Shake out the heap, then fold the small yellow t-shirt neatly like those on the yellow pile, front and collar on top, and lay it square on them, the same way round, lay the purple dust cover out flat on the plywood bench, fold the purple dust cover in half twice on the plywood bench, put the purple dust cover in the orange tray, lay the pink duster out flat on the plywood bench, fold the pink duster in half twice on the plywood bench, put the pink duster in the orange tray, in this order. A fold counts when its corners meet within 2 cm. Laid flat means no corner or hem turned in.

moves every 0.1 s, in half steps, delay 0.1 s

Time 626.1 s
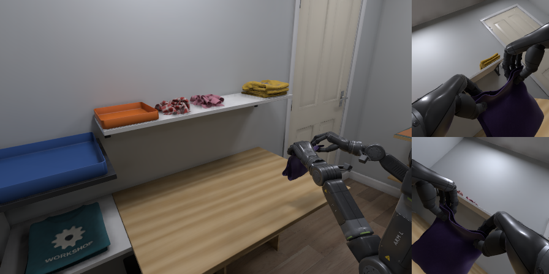C520 R619613491432556548454417532002t517538624i521555625m504555625r487549622l472551609e716642417 L595613477490556582507583445002t516462624i520444626m504445625r487450622l473449609e609642355

hold
hold
hold
hold
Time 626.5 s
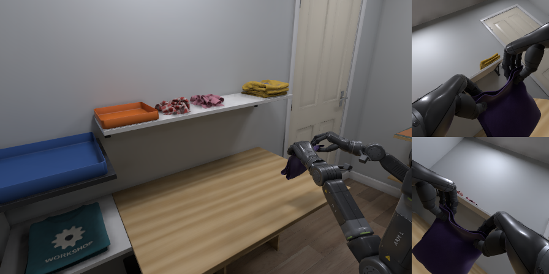C520 R619613491432556548455417532002t517538624i521555625m504555625r487549622l472551609e716642417 L595613477490556583507583445002t516462624i520444626m504445625r487450622l473449609e609642355

hold
hold
hold
hold
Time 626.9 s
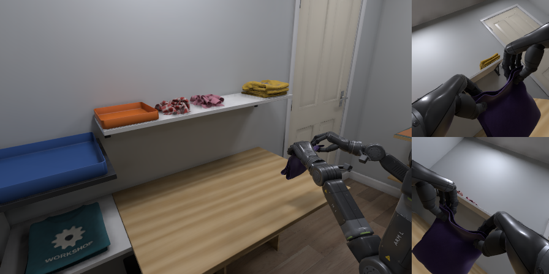C520 R619613491432556548455417532002t517538624i521555625m504555625r487549622l472551609e716642417 L595613477490556583507583445002t516462624i520444626m504445625r487450622l473449609e609642355

hold
hold
hold
hold
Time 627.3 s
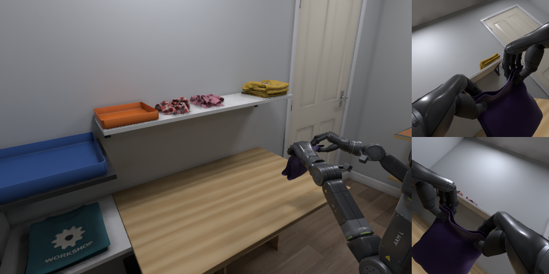C520 R619613491432556548455417532002t517538624i521555625m504555625r487549622l472551609e716642417 L595613477490556583507583445002t516462624i520444626m504445625r487450622l473449609e609642355

hold
hold
hold
hold
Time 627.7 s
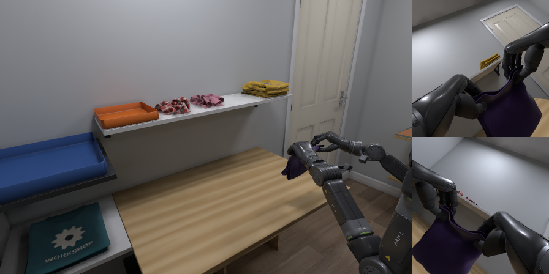C520 R619613491432556548455417532002t517538624i521555625m504555625r487549622l472551609e716642417 L595613477490556583507583445002t516462624i520444626m504445625r487450622l473449609e609642355

hold
hold
hold
hold
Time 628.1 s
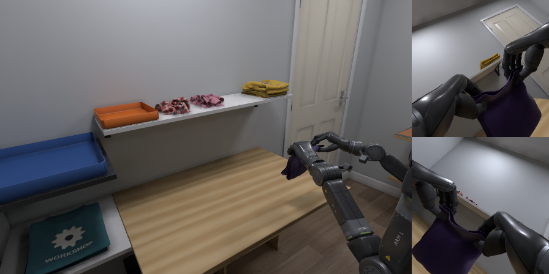C520 R619613491432556548455417532002t517538624i521555625m504555625r487549622l472551609e716642417 L595613477490556583507583445002t516462624i520444626m504445625r487450622l473449609e609642355

hold
R493478500499500497500e486500515 L493478500
R483454501e475498534 L484454500497500501500e457494521
R475426503i500494498e468492560 L476426504t500492498i500507498e424484536
R473412507499500497500e467482585 L471412508496500500500t500493498i500506498e422478551
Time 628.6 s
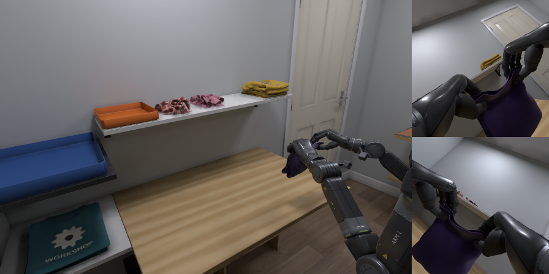C520 R618609491433556548454417532002t517538624i521555625m504555625r487549622l472551609e713642420 L594609477490556582507583444002t516462624i520444626m504445625r487450622l473449609e605641357

R470404510498500496500e467472608 L469404512e433474567
R471404513e471460621 L472402511i500507498
R473404514498500499500e472446626 L474404512497500501500
R474402512499500497500e474432627 L474402512497500501500
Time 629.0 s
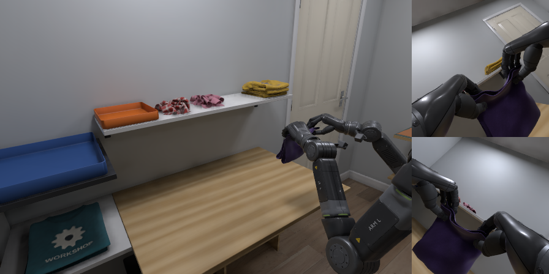C520 R611590493434558547452419533002t517538624i521555625m504555625r487549622l472551609e706637441 L588590479490558581507582443002t516462624i521444626m504445625r487450622l473449609e591636370

R471404513498500496500e473420622 L471404513496500500500t499492498
R471404513e468410610 L468404513
R470404515498498496500e463408592 L467404515496500500500m500503499
R470406515e455412571 L469406516r500502499l500501500
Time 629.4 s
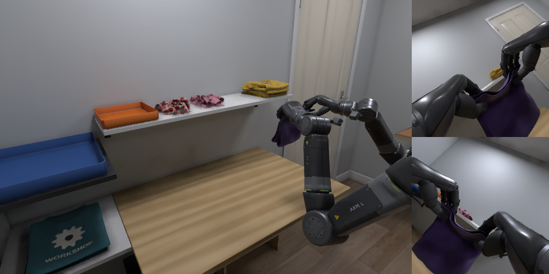C520 R605571496435560546451420535002t517538624i521555625m504555625r487549622l472551609e700621465 L582571482490560580507580441002t516462625i521444626m504445625r487450622l473449609e580626385

R467404515499500497500e458402566 L469404516497500501500
R467404515498500496500e460400558 L469404516496500500500t499491497
R470404519e470394552 L468404518i499507498
R467406520497500498500t499509497i500493498m500497499e472394542 L466406521497498501500
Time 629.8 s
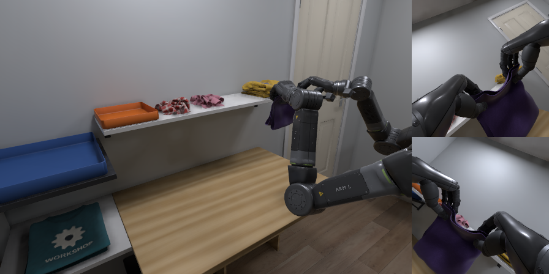C520 R599552500437563545448422536002t517538624i521555625m504555625r487549622l472551609e692601479 L575552486491562578507578438002t516462625i521444626m504445625r487451622l473450609e571610399

R467408524497500498500t500511496e478390536 L465408523497498501500
R464408525t500513496i499492497e475392525 L464408525496500500500i500508497
R462410528499500497500t500515495i499491497m500496499e488388520 L463412526496500500500t500489497m501504499
R462416528498500496500t500517494i499490496m500496498e490386513 L462416528496500500500t500487496i500509497
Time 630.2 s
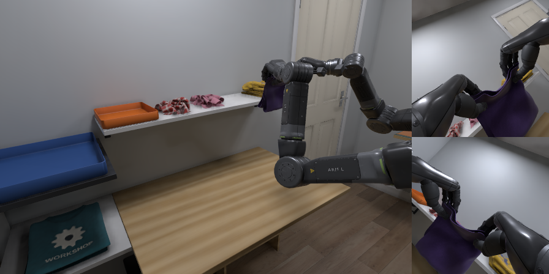C520 R591534505438565544447424537002t517538624i521555626m504555625r487549622l472551609e686579487 L567534491491565576508576436002t516462625i521444626m504446625r487451622l473450609e565592408

R468432522498500496500i500489496m500495498r500499500e491408504 L466432521t500486495i499510496m500504498
R475454515l500499500 L473452514498500499500t500484494i499512496m500505498r501502500l500501500
R484474507i499489496 L485474505t500482493m500506497
Rt500515495i498490497 L495490501t500487496i499510497m500504498
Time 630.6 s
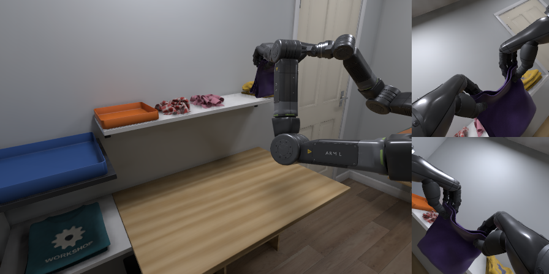C520 R584520510440567543445426538002t517538624i522555626m504554625r487548622l472551609e684559488 L560520496491567574508574433001t517462625i521444626m504446626r487451622l473450609e563576413

Rt499509497i499493498m501497499 Lt499491497i499508497
R504498498t499508497 Lm500503499
Rr500499500
hold
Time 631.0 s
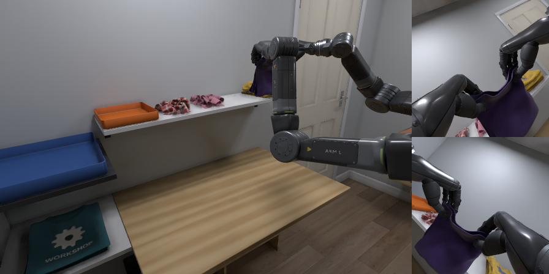C520 R583519511440567543445426538002t517537625i521555626m504554625r487548622l472550609e683559487 L559519496491567574508574433002t516462625i521445626m503446626r488452622l473451609e563575413

hold
R505496496 L505496496
hold
L505496496
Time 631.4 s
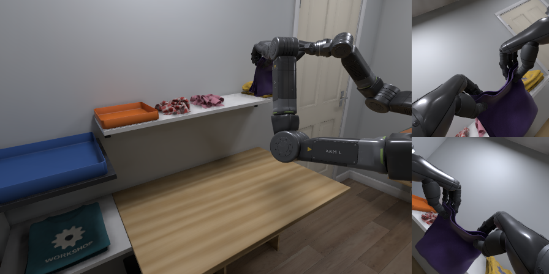C520 R583519510440567543445426538002t517537624i521554626m505554625r487547622l472550609e683559487 L559519496491567574508574433002t516462625i521445626m503446626r488452622l473451609e563575413

R504498498
hold
hold
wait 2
Le490496494
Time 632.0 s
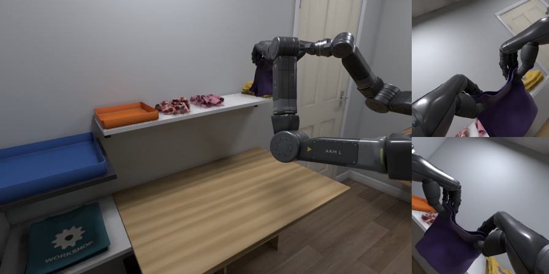C520 R583519510439567543445426538002t517537624i521554626m505554625r487547622l472550609e683559488 L559519496491567574508574433002t516462625i521445626m503446626r488452622l473451609e563575413

L504496498e469486474
Le451476454
Lt499489496e448464447
Lt500487496i499509497m501504498e452464445
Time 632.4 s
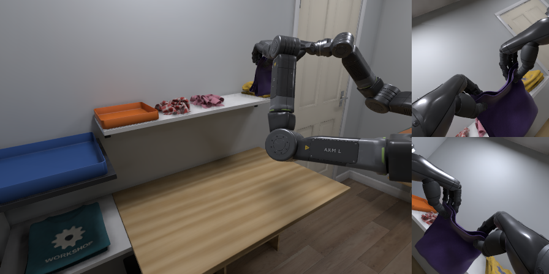C520 R583519510439567543445426538002t517537624i521554626m505554625r487547622l472550609e683559487 L559519496491567574508574433002t516462625i521445626m503446626r488452622l473451609e558573408

L503500499500500500500t500486495i499510497e456458445
Lt500484494i499511496m501505497e462458447
Re501500498 L504498498t500482494i500512496e467454450
Lt500487496i500509497m500504498
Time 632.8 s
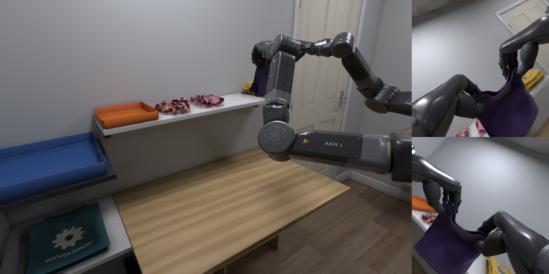C520 R583519510440567543445426538002t517537624i521554626m505554625r487547622l472550609e683559487 L559519496491567574508574433001t516462625i521445626m504447625r488452622l473451609e548565397

Lt499490497i500507497m500503499e476448450
Le479438450
Lt499489496i499508497e484436450
Lt499490497e492448463
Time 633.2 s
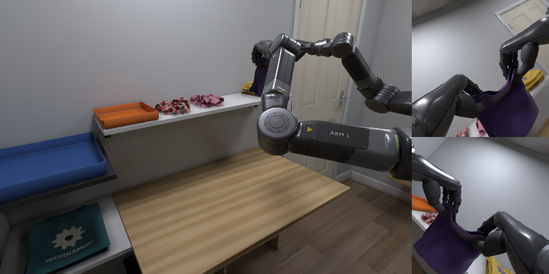C520 R583519510440567543445426538002t517537624i521554626m505554625r487547622l472550609e683559488 L559519496491567573508574433002t517462625i522444626m504446626r488452622l473451609e544554387

Le496446465
hold
hold
hold
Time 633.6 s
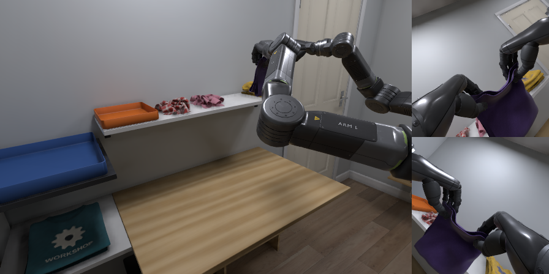C520 R583519510440567543445426538002t517537624i521554626m505554625r487547622l472550609e682559487 L559519496491567574508574433002t517462625i521444626m504446626r488452622l473451609e542545380

hold
hold
hold
hold
hold
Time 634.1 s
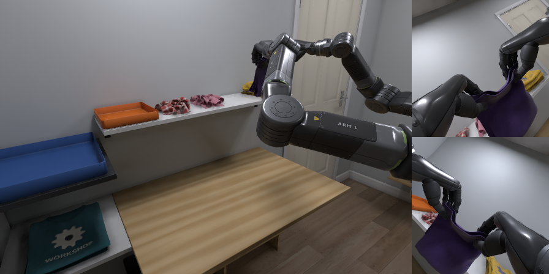C520 R583519510440567543445426538002t517537624i521554626m505554625r487547622l472550609e682559487 L559519496491567574508574433002t517462625i521444626m504446626r488452622l473451609e542545380

L503498499
hold
hold
hold
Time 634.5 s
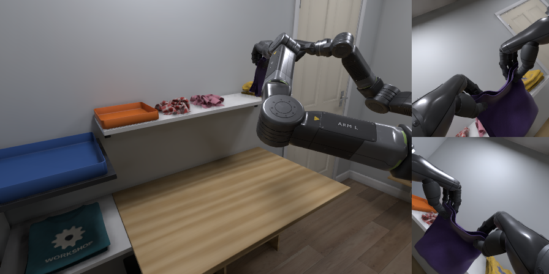C520 R583519510440567543445426538002t517537624i521554626m505554625r487547622l472550609e682559487 L559519496491567574508574433002t517462625i521444626m504446626r488452622l473451609e542545380

hold
hold
B501502500
B504506500
B508512500
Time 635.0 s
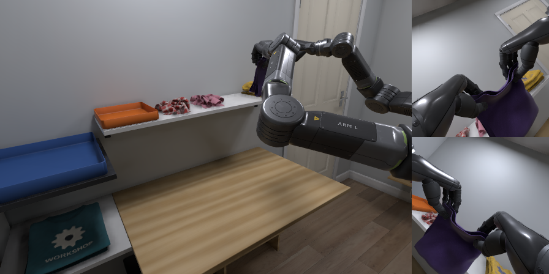C520 R583519510439567543445426538002t517537624i521554626m505554625r487547622l472550609e682559487 L559519496491567574508574433002t517462625i521444626m504446626r488452622l473451609e542545380

B512518500
B516524500
B520529500
B524535500
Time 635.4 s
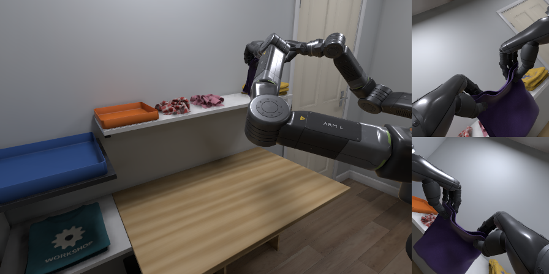C520 R573519511439567543445426538002t517537624i521554626m505554625r487547622l472550609e674559488 L550519497491567573508574433002t517462625i521444626m504446626r488452622l473451609e534545381

B527540500
B529543500
B531547500
B534551500
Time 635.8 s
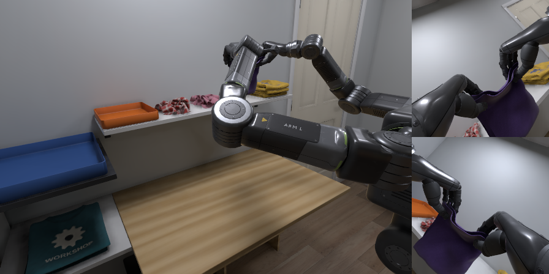C520 R552519512439567543445426538002t517537624i521554626m505554625r487547622l472550609e655559489 L529519498491567573508574433002t517462625i521444626m504446626r488452622l473451609e515545382

B537555499
B539558500
B541560500
B541560500
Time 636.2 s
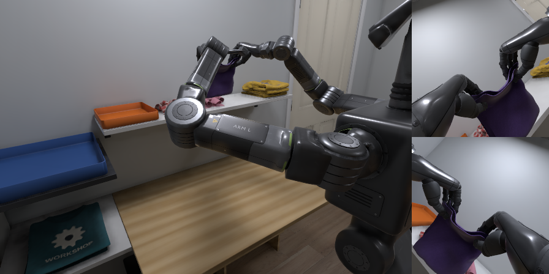C520 R525519514439567543445426538002t517537624i521554626m505554625r487547622l472550609e628559490 L501519499491567574508574433002t517462625i521444626m504446626r488452622l473451609e487545383

B542563499
B542563500
B542563500
B542562500
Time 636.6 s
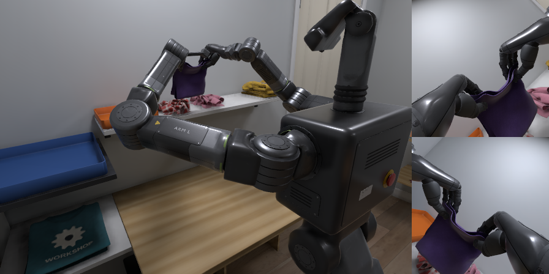C520 R493519515440567543445426538002t517537624i521554626m505554625r487547622l472550609e597559492 L469519501491567574508574433002t517462625i521444626m504446626r488452622l473451609e456545385

B541561500
B540559500
B538556500
B536554499
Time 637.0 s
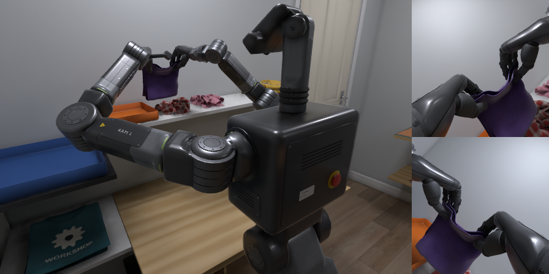C520 R462519517440567543445426538002t517537624i521554626m505554625r487547622l472550609e566559494 L438519503491567574508574433002t517462625i521444626m504446626r488452622l473451609e425545387

B534551500
B532547500
B529543500
B526539499
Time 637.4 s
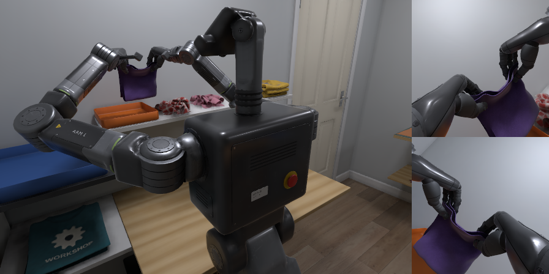C520 R437519518440567543445426538002t517537624i521554626m505554625r487547622l472550609e540559495 L413519504491567574508574433002t517462625i521444626m504446626r488452622l473451609e399545388

B522533500
B519529500
B515523500
B512518500
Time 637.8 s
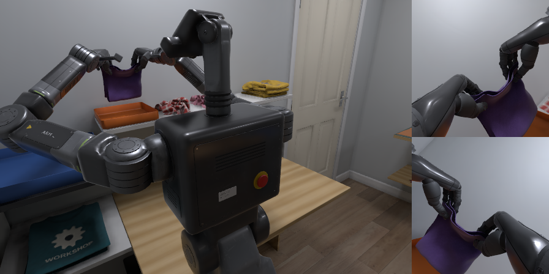C520 R421519519440567543445426538002t517537624i521554626m505554625r487547622l472550609e523559496 L397519505491567574508574433002t517462625i521444626m504446626r488452622l473451609e382545389

B508511500
B504505500
hold
hold
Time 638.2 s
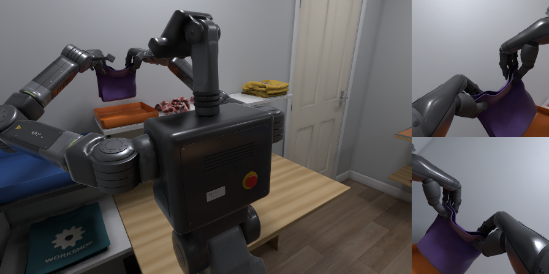C520 R416519520440567543445426538002t517537624i521554626m505554625r487547622l472550609e516559497 L392519505491567574508574433002t517462625i521444626m504446626r488452622l473451609e375545390

hold
hold
hold
hold
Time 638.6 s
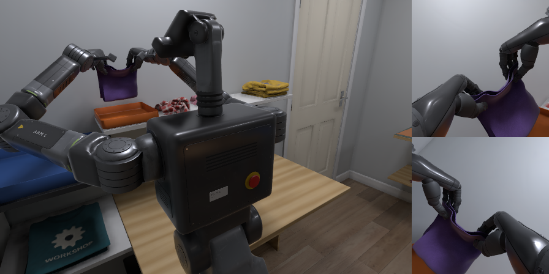C520 R417519519440567543445426538002t517537624i521554626m505554625r487547622l472550609e516559496 L393519505491567574508574433002t517462625i521444626m504446626r488452622l473451609e375545390

hold
hold
hold
hold
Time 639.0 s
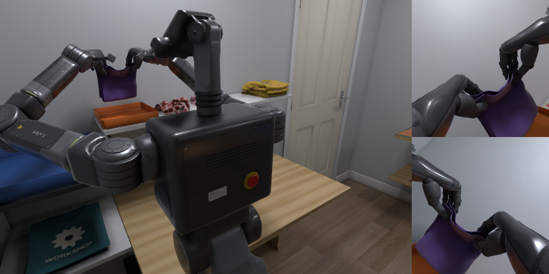C520 R416519520440567543445426538002t517537624i521554626m505554625r487547622l472550609e516559496 L393519505491567574508574433002t517462625i521444626m504446626r488452622l473451609e375545390

L503498499
R500498500 L500498500
R498502508 L496502507
R492506516 L493506515
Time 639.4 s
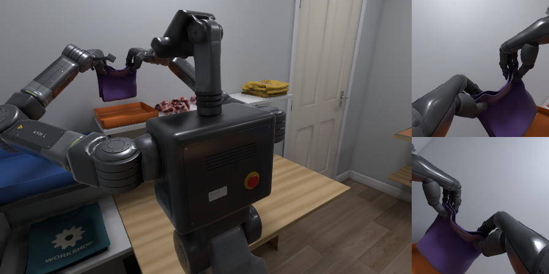C520 R416519520440567543445426538002t517537624i521554626m505554625r487547622l472550609e516559496 L392519505491567574508574433002t517462625i521444626m504446626r488452622l473451609e375545390

R489512526 L490512524
R486518531 L486516531
R487522529 L484520530
R486524527 L486524527
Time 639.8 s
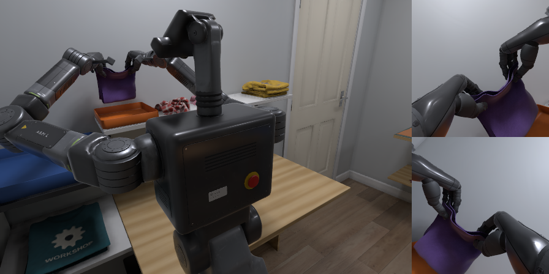C520 R413522525440567543445426539002t517537624i521554626m505554625r487547622l472550609e515560496 L389522511491567573508574433002t517462625i521444626m504446626r488452622l473451609e376546393

R489526522 L489526522
R491530518501500503500 L492528516502500501500
R493534515 L493534515
R496536514 L496536514
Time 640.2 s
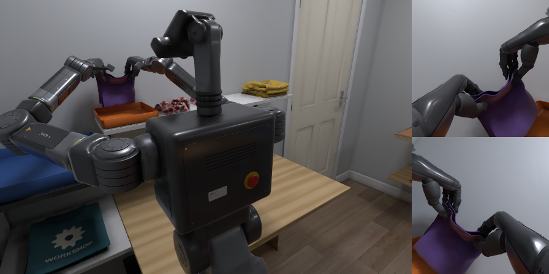C520 R410529530439567543445426538002t517537624i521554626m505554625r487547622l472550609e514564496 L386528515491567574508574434002t517462625i521444626m504446626r488452622l473451609e377549395

R500538507498500499500 L500540507
R504538500 L504538500497500501500
R509534489499500497500 L509534489
R515526479498500496500 L514526481496500500500e493506484
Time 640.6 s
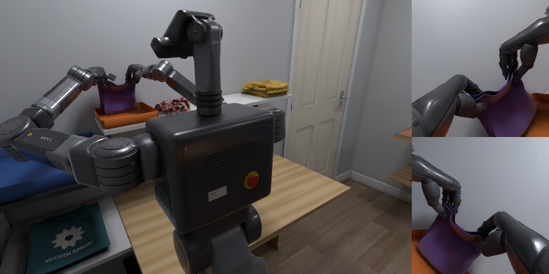C520 R409537531440567542445426539002t517537624i521554626m505554625r487547622l472550609e515569496 L385537517491568573508574433002t517462625i521444626m504446626r488452622l473451609e376554395

R520518470496500495500 L520520470494500499500
R524514465496500495500 L525512463493500500500
R524514465497500493500e516506505 L525512463493500500500
R523516467497500493500 L523514467493500500500t499489496
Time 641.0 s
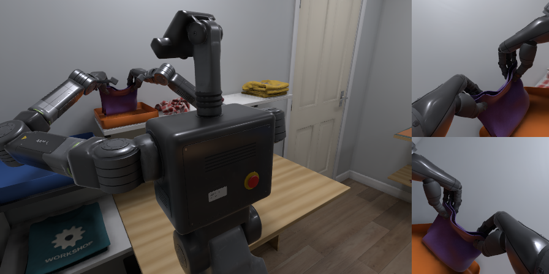C520 R413541525442570541443429540002t517537624i521554626m505554625r487547622l472550609e517573496 L389541511491570570508571430002t517462625i521444626m504446626r488452622l473451609e374555391

R520512475496500495500t499510497 L517514475494500499500t499490497
R513510482 L515508483
R508504491 L510504492
R505500496499500497500
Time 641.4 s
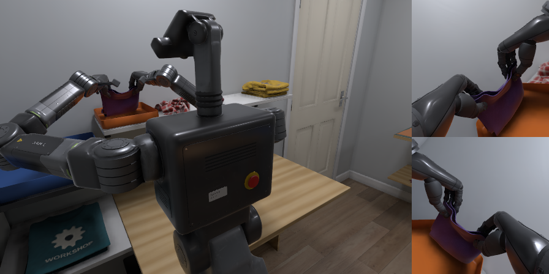C520 R415544520444572540441431542002t517537624i521554626m505554625r487547622l472550609e520574497 L392544506492573568509569428002t517462625i521445626m504446626r488452622l473451609e373556387

hold
hold
L504496498
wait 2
R504496500
L504496498
hold
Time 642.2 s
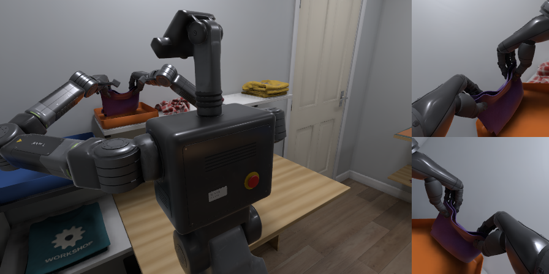C520 R416544520445573539440432542002t517537624i521554626m505554625r487547622l472550609e519574497 L392544506492573568509569428002t517462625i521445626m504446626r488452622l473451609e373556387

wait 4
R505498499 L505498499
R506500494 L507500497497500501500
R508504491498500499500 L507502493496500500500
R508504491498500496500 L508504491496500500500
R508504491498498496500 L508504491496500500500
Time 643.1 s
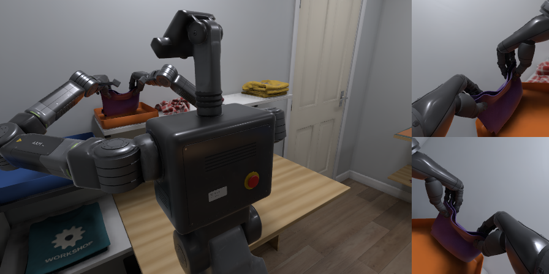C520 R416545520445574539440432542002t517537624i521554626m505554625r487547622l472550609e520575497 L392545505492574567509567427002t517462625i521445626m504446626r488452622l473451609e373556387

R508504491498498496500 L508504491496500500500
R508506491498500496500 L508504491496500500500
R508506491498500496500 L507506493496500500500
R508506491497500498500 L507506493496500500500
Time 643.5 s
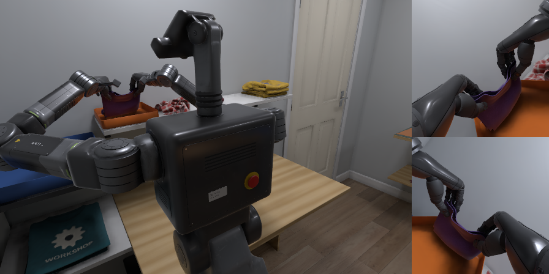C520 R417546518447576537438435543002t517537625i521554626m505554625r487547622l472550609e520574497 L393546503492576565509565425002t517462625i521445626m504446626r488452622l473451609e373555386

R507506493497500498500 L507504493496500500500
R507504493498500496500 L508504491496500500500
R508504491498500496500 L508506491496500500500
R508506491498500496500 L507506493496500500500
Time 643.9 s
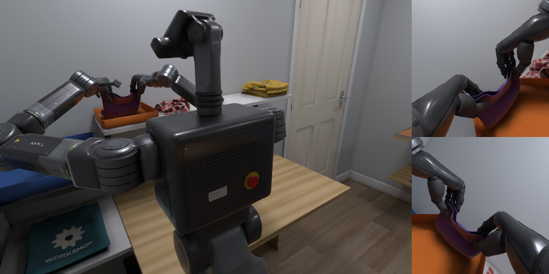C520 R418548516448578536436437544002t517537625i521554626m505554625r487547622l472550609e520575497 L394548502493578562509563423002t517462625i521445626m504446626r488452622l473451609e373555385

R507508493498500496500 L507506493495500501500
R509506494498500496500 L509506494495500501500
R509506494498500496500 L509506494496500500500
R509506494498500496500 L507506493494498499500
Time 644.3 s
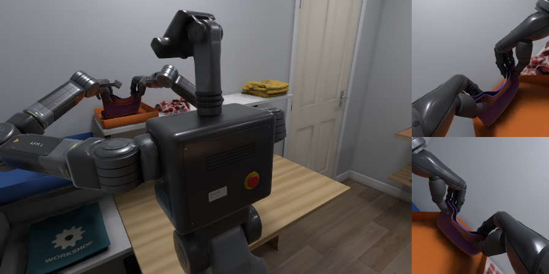C520 R419550515450580535435439545002t517537625i521554626m505554625r487547622l472550609e520575497 L395550501493580560509560421002t517462625i521445626m504446626r488452622l473451609e372555385

R507506493496500495500 L507506493494498499500
R507506493496500495500 L507506493493500500500
R507506493496500495500 L507508493
R507508493498500496500 L506506494495500501500
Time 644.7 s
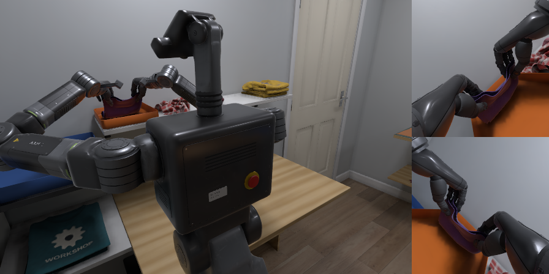C520 R420552513453582533433443547002t517537625i521554626m505554625r487547622l472550609e520575497 L396552499493582556510557418002t517462625i521445626m504446626r488452622l473451609e373555385

R506506494499500495500 L506508494494500499500
R506508494497500493500 L508506495494500499500
R506506494496500495500 L506508494494500499500
R506508494496500495500 L507506493493500500500
